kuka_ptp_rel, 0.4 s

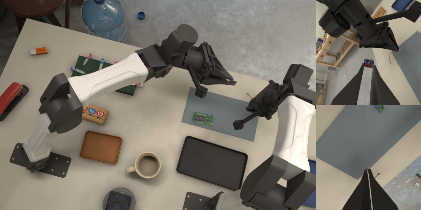R joints -11 13 101 54 80 22, 402 -323 76, 24 13 -96, 51 83 24, 4. L joints 43 40 68 9 56 98, 424 -213 211, 17 -91 -37, -46 26 -85, 17. Camera 115 -81 943, 24 5 -97, 27 -96 1

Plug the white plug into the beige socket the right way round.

R: PTP_REL {A1 -4.34, A2 -8.17, A3 12.25, A4 -17.96, A5 -9.56, A6 21.50}
R: GRIP(0.0)
L: GRIP(6.8)
